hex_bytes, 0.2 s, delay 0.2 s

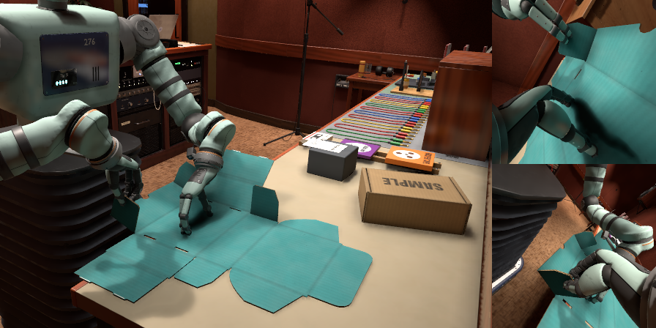R -229 382 755, 1 100 0, 50 0 87, 0, tips 14 34 104, 17 44 105, 3 45 106. L -87 446 790, 15 98 -10, 47 2 88, 79, tips 11 7 104, 16 -85 105, 3 -84 105. Base. Camera 1278, 2 36 93, 100 -4 0

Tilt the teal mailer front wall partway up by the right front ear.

6F78048517FF85E7FBFEE8008008008008008008008008008008008008008008000A2800800800800800800800800800800800800
